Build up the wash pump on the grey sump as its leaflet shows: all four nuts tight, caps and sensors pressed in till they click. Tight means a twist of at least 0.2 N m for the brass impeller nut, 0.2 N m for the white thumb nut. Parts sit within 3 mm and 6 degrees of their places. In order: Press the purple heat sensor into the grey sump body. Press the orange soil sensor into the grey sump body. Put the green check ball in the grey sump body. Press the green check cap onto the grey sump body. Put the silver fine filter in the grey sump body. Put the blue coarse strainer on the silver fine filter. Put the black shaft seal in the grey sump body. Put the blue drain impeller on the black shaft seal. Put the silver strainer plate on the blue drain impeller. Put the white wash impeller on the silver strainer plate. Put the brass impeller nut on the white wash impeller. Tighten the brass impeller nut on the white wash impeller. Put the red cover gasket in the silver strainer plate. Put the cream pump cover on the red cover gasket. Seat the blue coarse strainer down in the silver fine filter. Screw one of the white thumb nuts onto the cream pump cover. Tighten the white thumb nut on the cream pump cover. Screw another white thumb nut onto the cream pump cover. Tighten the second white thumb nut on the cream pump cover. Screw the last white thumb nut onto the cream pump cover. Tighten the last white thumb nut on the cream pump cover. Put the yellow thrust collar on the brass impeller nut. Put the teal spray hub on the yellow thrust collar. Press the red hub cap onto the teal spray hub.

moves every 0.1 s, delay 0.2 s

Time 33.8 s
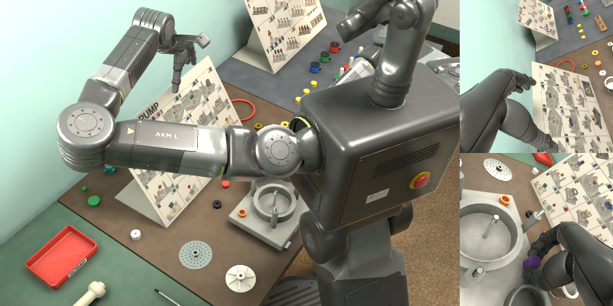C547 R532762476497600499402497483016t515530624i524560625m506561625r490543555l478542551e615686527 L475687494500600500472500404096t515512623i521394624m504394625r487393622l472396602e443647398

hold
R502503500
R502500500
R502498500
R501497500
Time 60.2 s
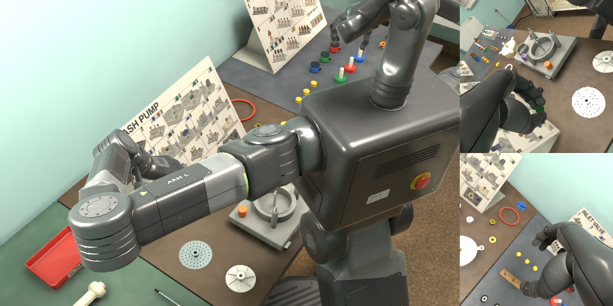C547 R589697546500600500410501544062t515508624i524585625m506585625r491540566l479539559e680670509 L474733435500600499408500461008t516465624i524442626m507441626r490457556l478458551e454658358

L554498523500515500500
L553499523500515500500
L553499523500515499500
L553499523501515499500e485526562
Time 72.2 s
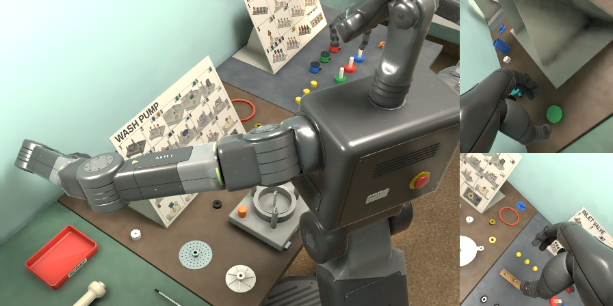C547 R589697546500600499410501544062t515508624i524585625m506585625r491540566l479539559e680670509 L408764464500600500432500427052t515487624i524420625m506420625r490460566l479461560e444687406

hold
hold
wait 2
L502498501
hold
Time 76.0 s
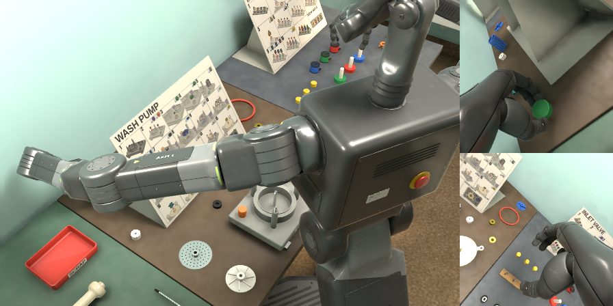C547 R589697546500600499410501544062t515508624i524585625m506585625r491540566l479539559e680669509 L407767463500600500432500427025t515475624i524433626m506436625r490459558l479460553e444687406

L501467500t502475492i498515495l500499499
L501452499500499500500m500511495r500499499
L502445497500500500500t503474492r500499499
L507445490500503500500
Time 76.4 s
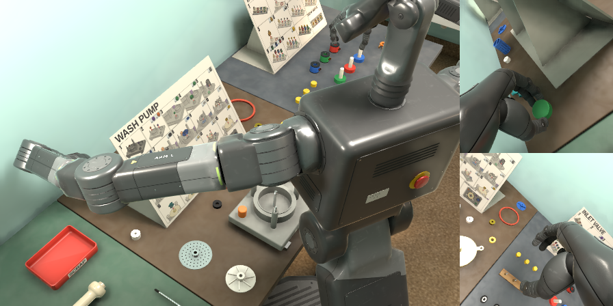C547 R589698546500600499410501544062t515508624i524585625m506585625r491540566l479539559e680669509 L407756463500600500432500427025t514475624i524434626m506436625r490458557l478458551e442682401

L515449481500506499500t504473491
L524462469500509499500t504472491i498515495
L530474461500511499500
L534485455500512499500
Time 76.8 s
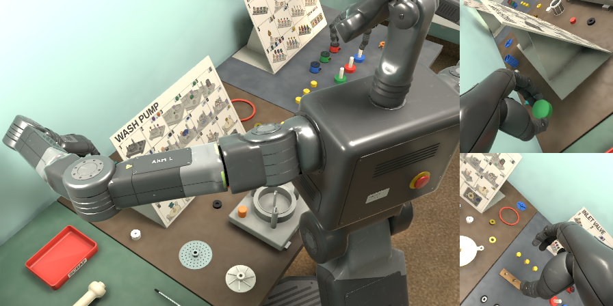C547 R589697546500600499410501544062t515508624i524585625m506585625r491540566l479539559e680669509 L412736456500600500427500432025t515475624i524434626m506436625r490458556l478458551e443672387

L535491454500512499500
L537495454499512499500
L539496455499512499500e518479462
L543496463500512499500
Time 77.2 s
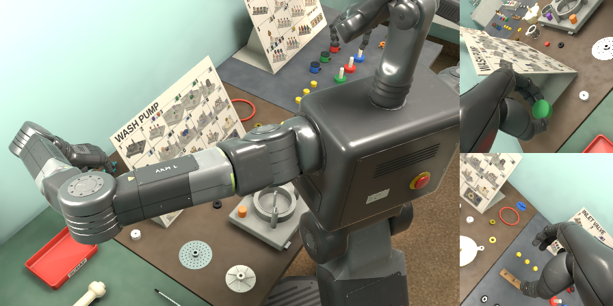C547 R589697546500600499410501544062t515508624i524585625m506585625r491540566l479539559e680669509 L427732437500600500416500445025t515475624i524434626m506436625r490458556l478458551e448662369

L548496472500512499500
L554497486499512498500
L557497500500512498500
L557497513500512499500
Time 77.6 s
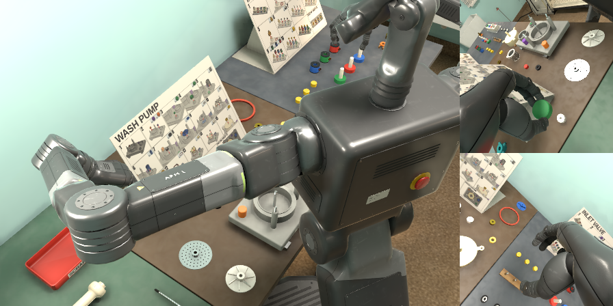C547 R589697546500600500410501544062t515508624i524585625m506585625r491540566l479539559e680670509 L445730426500600499409500460025t515475624i524434626m506436625r490458556l478458551e455655358

L555497520500511499500
L554498523500511499500
L554498523500512499500
L554498523500512499500
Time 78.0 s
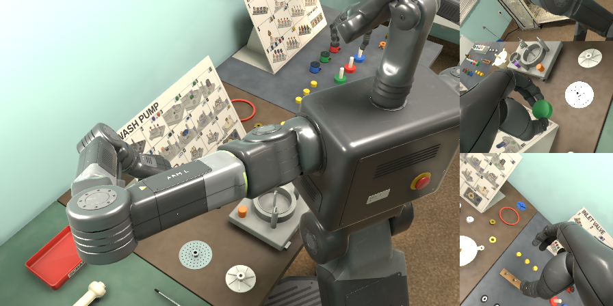C547 R589697546500600500410501544062t515508624i524585625m506585625r491540566l479539559e680670509 L468730432501600499403501475025t515475624i524434626m506436625r490458556l478458551e454655359

L554497523500511499500
L554497523500511499500
L554497522500512499500
L555498522500512499500
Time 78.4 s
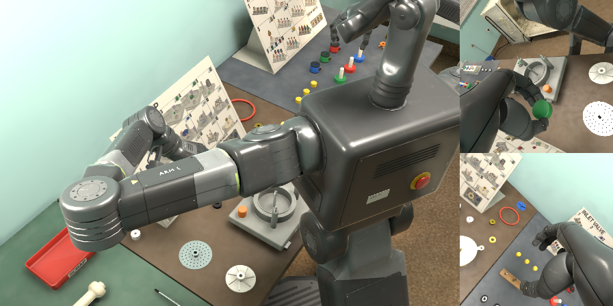C547 R589697546500600500410501544062t515508624i524585625m506585625r491540566l479539559e680670509 L490729441501600499400501491025t515475624i524434626m506436625r490458556l478458551e447663371

L555498523500512500500e486531560
L554497523500511500500e492529568
L554497523500511499500e499528573
L555497522500512499500e507527577
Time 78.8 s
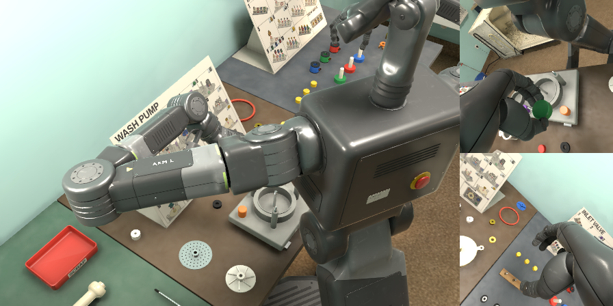C547 R589697546500600500410501544062t515508624i524585625m506585625r491540566l479539559e680670509 L512728450501600498400501508025t515475624i524434626m506436625r490458556l478458551e442676396

L554498521500512499500e515525577
L554497521500511500500e523520577
L555498522500511499500e531517575
L555498522501512499500e537513571
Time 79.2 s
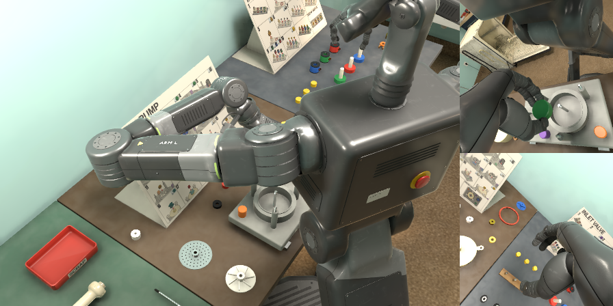C547 R589698546500600499410501544062t515508624i524585625m506585625r491540566l479539559e680670509 L534728459501600497403502524025t515475624i524434626m506436625r490458556l478458551e447686427

L553502521501512499500e543510564
L549513518500512500500
L543525516500511499500
L529539510500507499500
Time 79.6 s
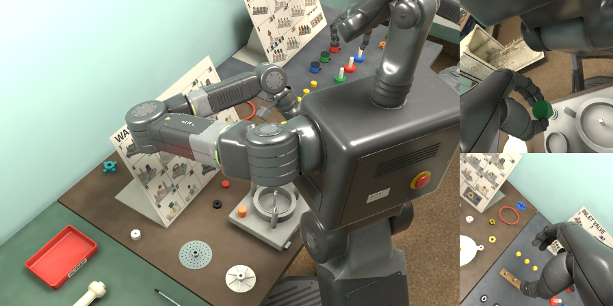C547 R589698547500600499410501544062t515508624i524585625m506585625r491540566l479539559e680669509 L555729469500600496409502540025t515475624i524434626m506436625r490458556l478458551e464691454

L514548505501503499500
L504548500
L500542498
L499533499
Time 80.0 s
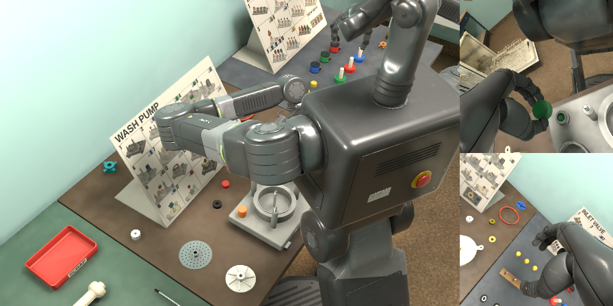C547 R589698547500600499410501544062t515508624i524585625m506585625r491540566l479539559e680669509 L564747472501600496411503546025t515475624i524434626m506436625r490458556l478458551e473701457

L499524499
L500514499
hold
hold
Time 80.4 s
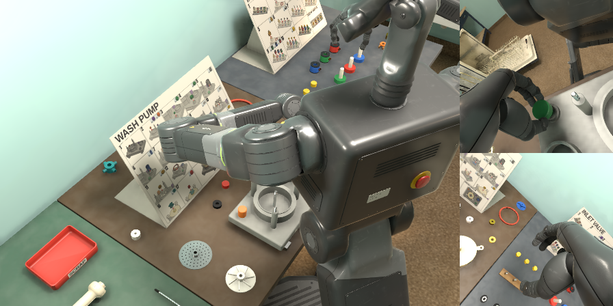C547 R589698546500600499410501544062t515508624i524585625m506585625r491540566l479539559e680669509 L564758472501600496411503546025t515475624i524434626m506436625r490458556l478458551e474706455

hold
hold
L499499499
L498499498
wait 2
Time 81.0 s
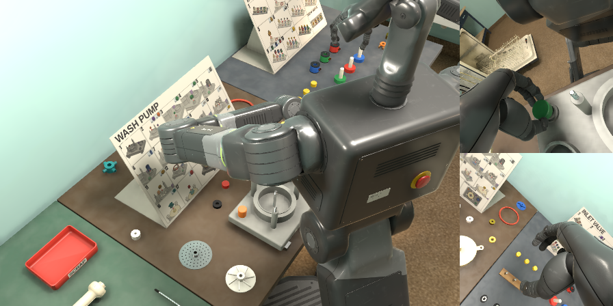C547 R589698546500600499410501544062t515508624i524585625m506585625r491540566l479539559e680669509 L564758472501600496411503546025t515475624i524434626m506436625r490458556l478458551e474706455

hold
L499502498501501502500
L499504498501501503500
L499503498
L499502498500500501500
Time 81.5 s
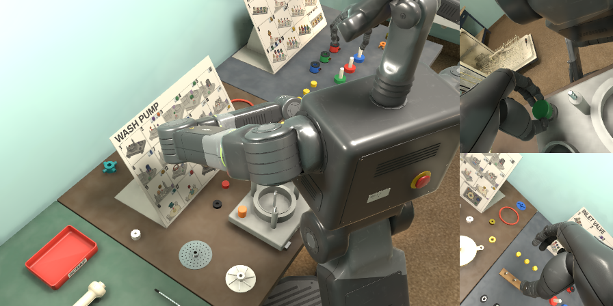C547 R589698546500600499410501544062t515508624i524585625m506585625r491540566l479539559e680669509 L563759471499600497412501547025t515475624i524434626m506436625r490458556l478458551e474706455

L499502498
L499503499i498516495m499510497r500499500
L500503499
L500504499
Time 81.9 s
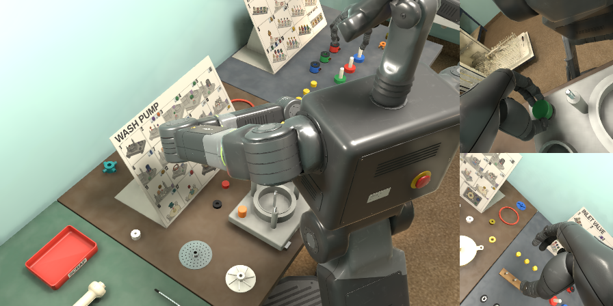C547 R589698546500600499410501544062t515508624i524585625m506585625r491540566l479539559e680669509 L563760471498600497412500547025t515475624i524434626m506436625r490458556l478458551e474707455

L500504499
L499504499
L499505499
L499506499
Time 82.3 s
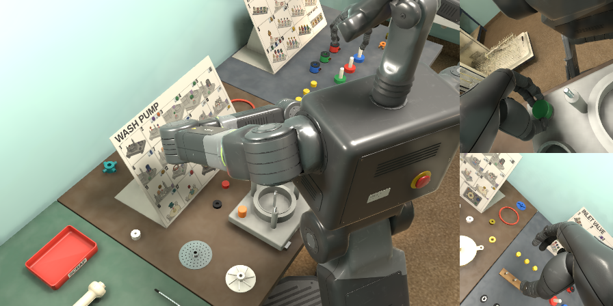C547 R589698546500600499410501544062t515508624i524585625m506585625r491540566l479539559e680669509 L563762471498600497412500547025t515475624i524434626m505436625r490457556l478458551e475707455

L499507499
L499508499
hold
Lt503472491i498514496m500511495
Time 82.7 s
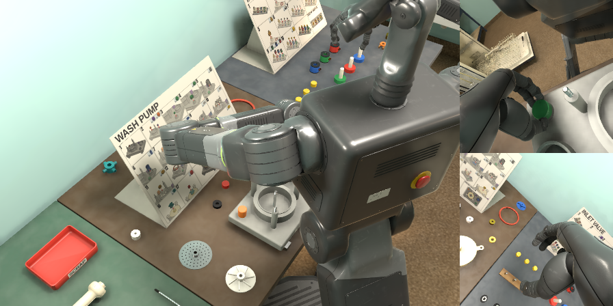C547 R589698546500600499410500544062t515508624i524585625m506585625r491540566l479539559e680669509 L563762471498600497412500547025t515475624i524434625m505437625r490457556l478458551e475708455

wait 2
L498506499
L498503499
L498502499
L499500499e499497502
L499498499
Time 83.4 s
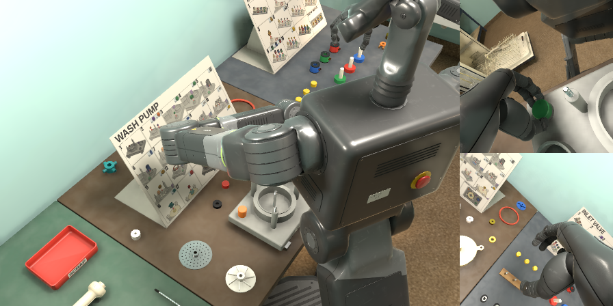C547 R589698546500600499410500544062t515508624i524585625m506585625r491540566l479539559e680670509 L563762471498600497412500547025t515475624i524434625m505437624r490457556l478458551e475708455

L499497499
L499497499
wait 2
L499498499t502476493i498513496m500510496
L499499499t502483495i498509497m500507497
Lt501494499i499503499m500503499
Lt500501500i500499500m500499500
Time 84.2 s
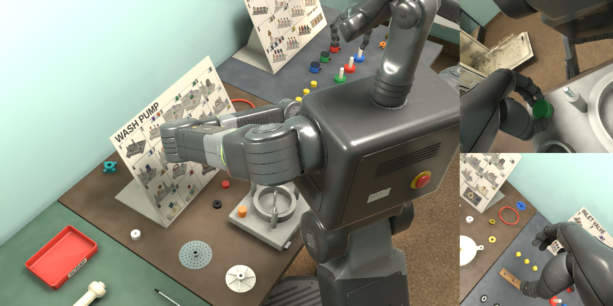C547 R589698546500600499410500544062t515508624i524585625m506585625r491540566l479539559e680670509 L563762471498600497412500547027t515476624i524432626m505435625r490457556l478458551e475707455

Lt500501500
Lt500502500i500499500m500499500
Lt500502500i500498500m500498500
Lt500505500i500494500m500493500r500501501l500501501
Lt500505500i500493500m501490500r500500503l500500503
Lt500503500m501493500r500501504l501502505
Li499498500r500501503l500501503
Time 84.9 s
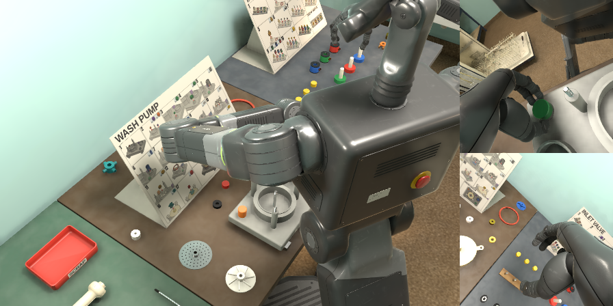C547 R589698546500600499410501544062t515508624i524585625m506585625r491540566l479539559e680670509 L563762471498600497412500547039t515481624i524426626m505428625r490457557l478459552e474707455

L500499499r500503504l501502504
L500494499i500501500r500502504l500501504
L499487499r500502503l501501503
L498478500r500500502l500500502
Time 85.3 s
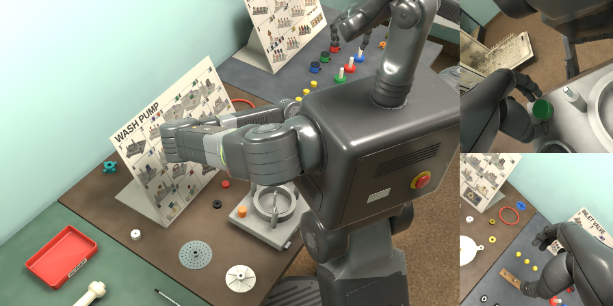C547 R589698546500600499410501544062t515508624i524585625m506585625r491540566l479539559e680670509 L563761471498600497412499547043t515482624i524424626m506425625r490460563l479461558e475706455

L495473502500499500500t500502500i500498500m500498500r500500502
L483478513501497500500t500508500i500492500m500492500
L470486523501494500500t500513500i500487500m500487500
L460495530501492500500i500489500m500489500
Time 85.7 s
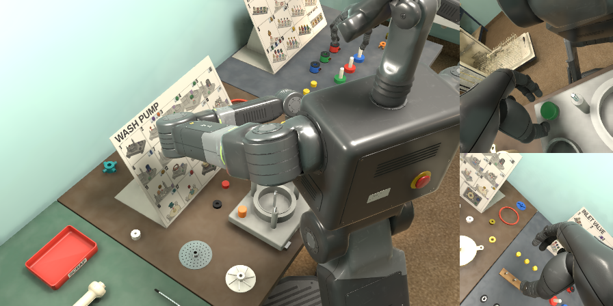C547 R589698546500600499410500544062t515508624i524585625m506585625r491540566l479539559e680670509 L561752473498600498411499546047t515484624i524422626m506422626r490460565l478461560e472702456

L459500531500492499500
L459503532501492499500
L461504531501493500500e489492492
L462505530501493500500
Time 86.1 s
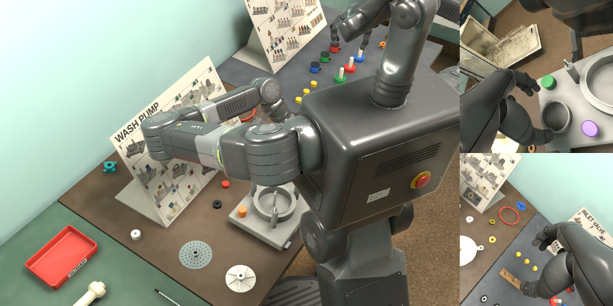C547 R589698546500600499410501544062t515508624i524585625m506585625r491540566l479539559e680670509 L545752486500600499406500535069t514495624i524411626m506411626r490460566l478461560e464699450

L463505529501493500500
L468505524501494500500
L473506520501495500500
L481509514501497500500
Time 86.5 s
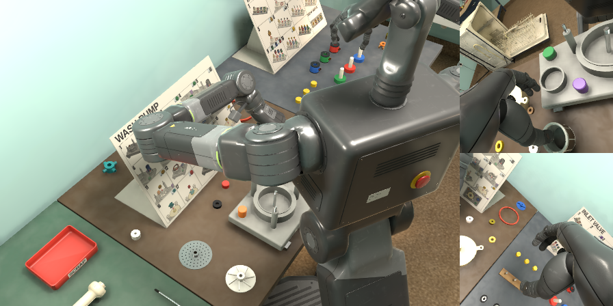C547 R589698547500600499410501544062t515508624i524585625m506585625r491540566l479539559e680670509 L530754498500600499404500526069t515495624i524411626m506411626r490460566l478461560e462697448

L489511507501498500500
L495508502
hold
hold
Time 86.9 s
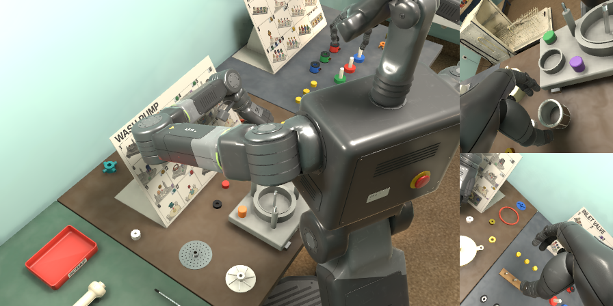C547 R589698547500600499410501544062t515508624i524585625m506585625r491540566l479539559e680670509 L525758503500600500403500523069t515495624i524411626m506411626r490460566l478461560e462698447

L500499499
L500501499t500497500i500501500m500503500
L499510498i500503500
L499520497500499501500
L499522497t501497500i500499500
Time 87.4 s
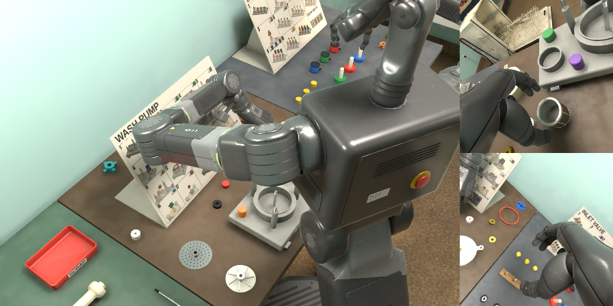C547 R589698547500600499410501544062t515508624i524585625m506585625r491540566l479539559e680670509 L524759503500600500403500523066t515493624i524412626m506413626r490460566l478461560e462699447

L499517499500500500500t501491500i499501500m500504499r500499499l501500498e504505501
L499509499t500499500i500499500m500501500r500499500l501500500
Lt500502500i500502500m500499500
Lt500505500r500500501l500500501
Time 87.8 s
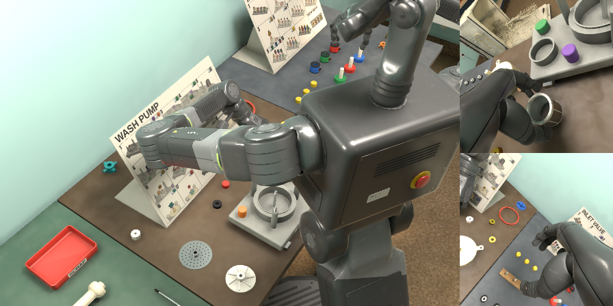C547 R589698547500600499410501544062t515508624i524585625m506585625r491540566l479539559e680669509 L524767502500600500403500523058t515487624i524413626m506416625r490460565l479461559e464701447

Lt500497500i500500499m500503500
Li500503500m500505500
Li500504500m500505500
Lt500496500i500505500m500505500
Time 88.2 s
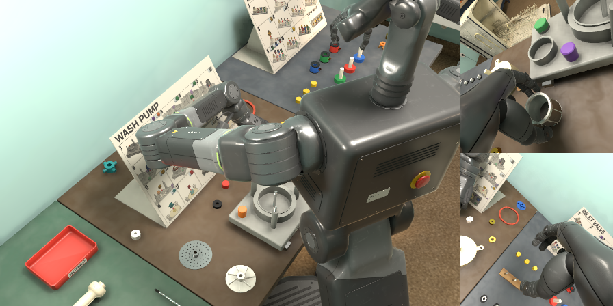C547 R589698546500600499410501544062t515508624i524585625m506585625r491540566l479539559e680669509 L524767502500600500403500523057t515488624i524414625m506417625r490460566l479461560e464702447

Lt500496500i500505500m500505500
Lt500496500i500505500m500505500
Lt500496500i500505500m500505500
Lt500501500i500505500m500500499
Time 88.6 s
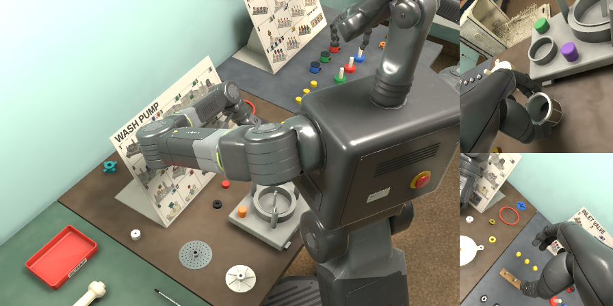C547 R589698547500600499410501544062t515508624i524585625m506585625r491540566l479539559e680669509 L524767502500600500403500523048t515485625i524421626m506422626r490460566l479461560e464702447

Lt500496499i500502499m500502499
Lt500488498i499504499m500505498r500500498l500500498
Lt501481497i499506499m500508498r500500497
L500499499i499508499l501500497
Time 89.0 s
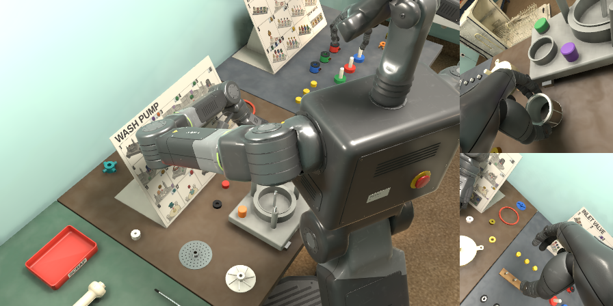C547 R589698547500600499410501544062t515508624i524585625m506585625r491540566l479539559e680669509 L524767502500600500403500523046t515485624i524423625m506424625r490460566l479461559e464702447

Lt501483497i499509499m500509498r500500497
Lr500500497l501499497
hold
L500496499r500500497l500500498
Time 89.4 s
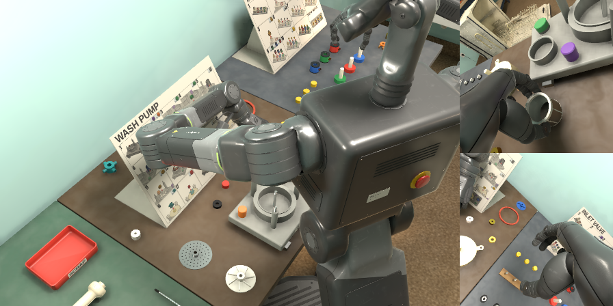C547 R589698547500600499410501544062t515508624i524585625m506585625r491540566l479539559e680669509 L524767502500600500403500523045t515483624i524423625m506424625r490460562l479461556e464702447

L500494499l500500498
L499490499m500509498r500499497l500500498
L499487498
L499485499t502483497l500499498
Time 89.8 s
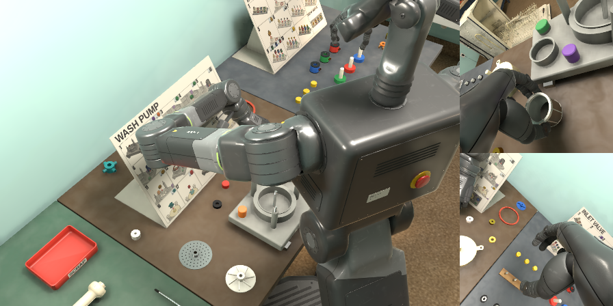C547 R589698547500600499410501544062t515508624i524585625m506585625r491540566l479539559e680669509 L524765502500600500403500523045t515483624i524423625m506424625r491460559l479460553e463701447

L500485499r499499499
L500490499
hold
Lt501483497r500499499l500499499
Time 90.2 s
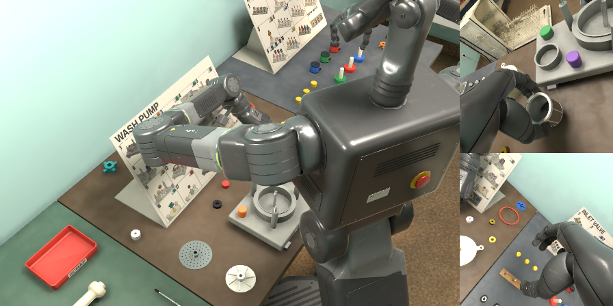C547 R589698546500600499410501544062t515508624i524585625m506585625r491540566l479539559e680669509 L524760502500600500403500523045t516483624i524423625m506424625r490458557l479459551e462699447

hold
L500496499
L501484498
L504471495
L516467484
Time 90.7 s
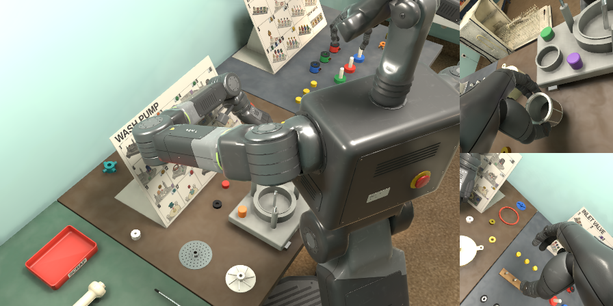C547 R589698547500600499410501544062t515508624i524585625m506585625r491540566l479539559e680669509 L525758502500600500403500523045t516483624i524423625m506424625r490458556l478458551e462698447

L529470473e494489499
L539477465e497494500
L539485464e500498502
L535495468
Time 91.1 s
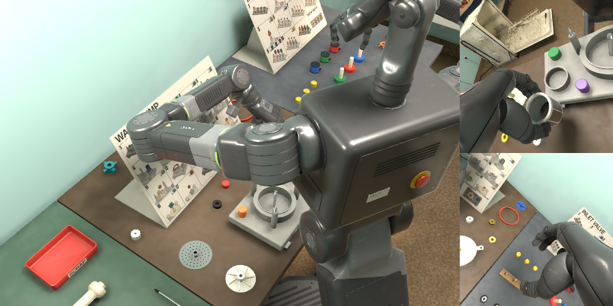C547 R589698546500600499410501544062t515508624i524585625m506585625r491540566l479539559e680669509 L535746493499600500403499523045t516483624i524423625m506424625r490458556l478458550e459694447

L528504474
L517513484
L506518493
L500514498
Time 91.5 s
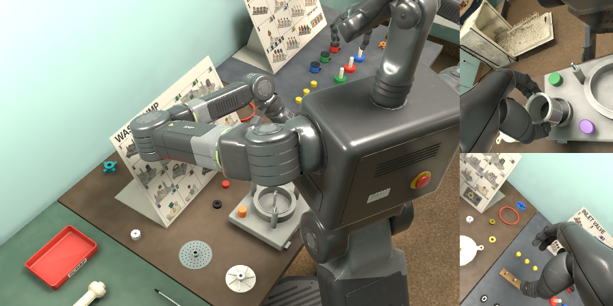C547 R589698546500600499410500544062t515508624i524585625m506585625r491540566l479539559e680670509 L547747483499600500403499523045t516483624i524423625m506424625r490458556l478458550e461697448

hold
L499499500501500500500t500483497r500499500
hold
hold
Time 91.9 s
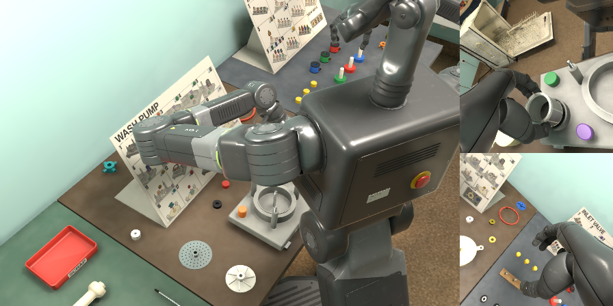C547 R589698547500600499410501544062t515508624i524585625m506585625r491540566l479539559e680670509 L547751483499600500403499523045t516483624i524423625m506424625r490457556l478458550e462698447

L499501498
L499503497
L499503497
hold
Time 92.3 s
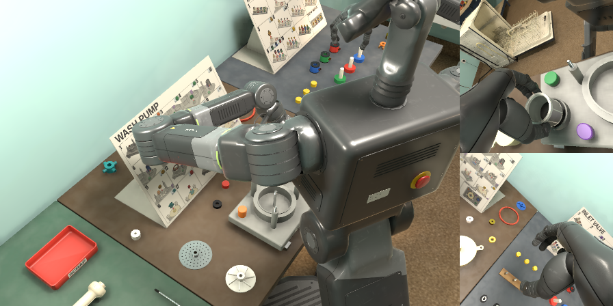C547 R589698547500600499410500544062t515508624i524585625m506585625r491540566l479539559e680670509 L547751483499600501403499523045t515483624i524423625m506424625r490457556l478458550e462699447

L499501499
L500502499
L500503499
L500503499
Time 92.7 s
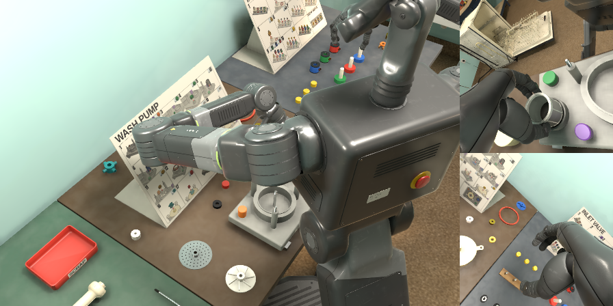C547 R589698547500600499410501544062t515508624i524585625m506585625r491540566l479539559e680670509 L547752483499600501403499523045t515483624i524423625m506424625r490457556l478458550e462699446

L499503499
L499502499
hold
hold
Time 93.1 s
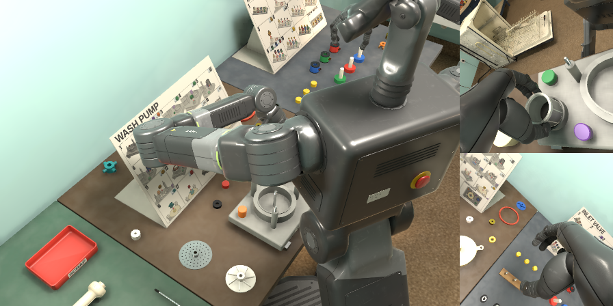C547 R589698547500600499410501544062t515508624i524585625m506585625r491540566l479539559e680670509 L547754483499600501403499523045t515483624i524423625m506424625r490457556l478458550e462700446

hold
L499503498
L499506498
L500508499
L500506499
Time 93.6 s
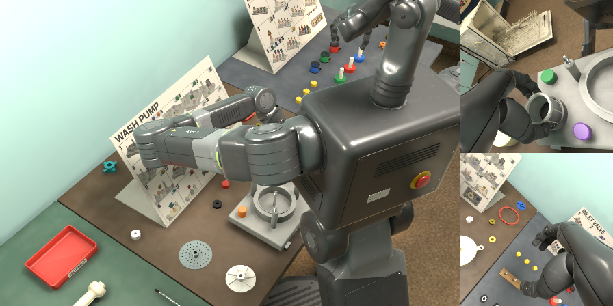C547 R589698547500600499410501544062t515508624i524585625m506585625r491540566l479539559e680670509 L547755483499600501403499523045t515483624i524423625m506424625r490457556l478458550e462701446

hold
L499500499501500500500
hold
hold
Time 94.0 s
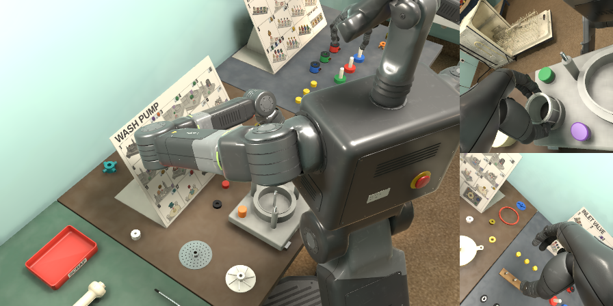C547 R589698547500600499410501544062t515508624i524585625m506585625r491540566l479539559e680670509 L547757483499600501403499523045t515483624i524423625m506424625r490457556l478458550e462701446

Lt501487498i500506499m500507498
Lt500496500i500502500m500502500
L500499499t500501500i500499500m500499500
Lt500501500i500499500m500499500
Lt500501500i500498500m500498500
Lt500502500i500497500m500498500
Lt500505500i500494500m500494500r500501501l500501501
Lt500505500i500496500m500494500r500500503l501503503
L499499499r500501504l500501504
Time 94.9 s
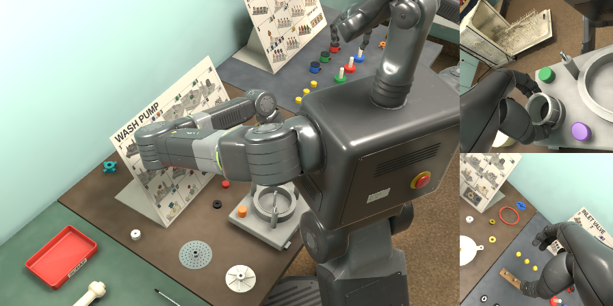C547 R589698547500600499410501544062t515508624i524585625m506585625r491540566l479539559e680670509 L547757483499600501403499523053t515488624i524418625m506420625r490457556l478458551e462701446

Lr500503505l500501503
R499498498t500502500i500499500 L499498499r500502506l500501505
R499492498t500501500m500499500 L499493499
R499487498 L499487499500499500500r500499503l501500504
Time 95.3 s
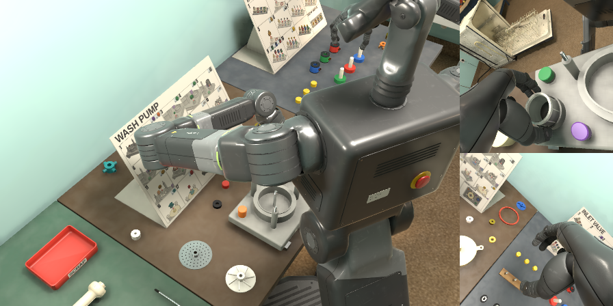C547 R589698546500600499410501544062t515508624i524585625m506585625r491540566l479539559e680670509 L547757483499600501403499523060t515491624i524416625m506416625r490460562l478461555e462701446

R499494498501500501500 L494479499500497500500r500500502
R498504497 L488473500500493500500t500501500i500498500m500498500
R499507497 L476468503500486500500e479479483
L465467505500479499500e474476473
